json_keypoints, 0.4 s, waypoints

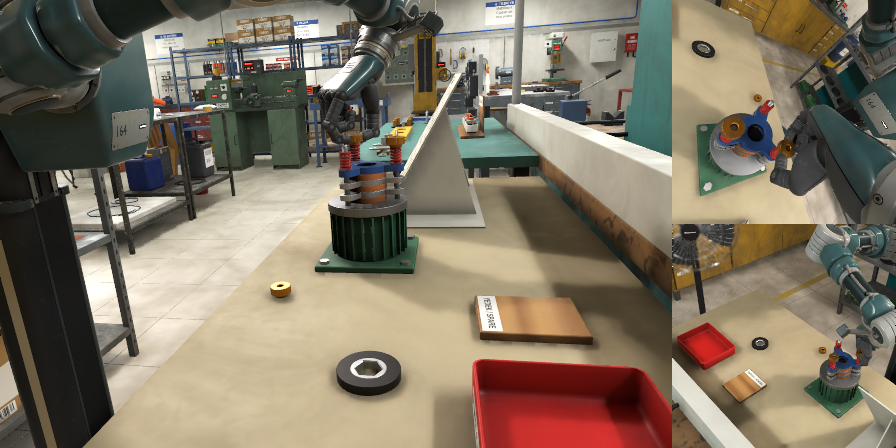R 470 -12 167, 0 -1 -100, -76 -65 1, 10, tips 18 29 106, 18 64 106, 6 44 70, -10 40 62, -21 40 56. Base. Camera 484 -772 264, -6 96 -28, 100 5 -7
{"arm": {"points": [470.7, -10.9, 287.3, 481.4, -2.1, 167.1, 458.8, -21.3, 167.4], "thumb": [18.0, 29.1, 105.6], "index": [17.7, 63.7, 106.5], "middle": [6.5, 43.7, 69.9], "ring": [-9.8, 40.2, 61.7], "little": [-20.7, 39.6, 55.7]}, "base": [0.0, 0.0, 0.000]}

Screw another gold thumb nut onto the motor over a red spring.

{"arm": {"points": [471.6, -11.0, 286.7, 481.2, -13.3, 166.7, 461.6, -9.2, 166.8], "thumb": [17.7, 31.5, 105.0], "index": [18.6, 58.7, 105.4], "middle": [6.5, 43.7, 64.9], "ring": [-9.7, 40.6, 57.7], "little": [-20.6, 39.4, 52.9]}, "base": [0.2, 0.0, 0.000]}
